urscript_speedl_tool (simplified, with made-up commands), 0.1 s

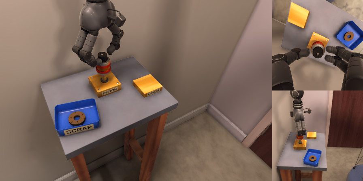R -87 349 499, 1 100 0, -62 0 -79, 45, tips 0 -35 159, 15 33 161, -15 33 160. Camera 476, 4 70 71, 100 -5 0

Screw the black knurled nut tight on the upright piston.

speedl(in_tool([0.005, 0.001, -0.003, 0.00, 0.00, 0.00]), a=5)
rq_move(180)
set_thumb([0.000, 0.000, 0.000])
set_index([0.000, 0.000, 0.000])
set_middle([0.000, 0.000, 0.000])
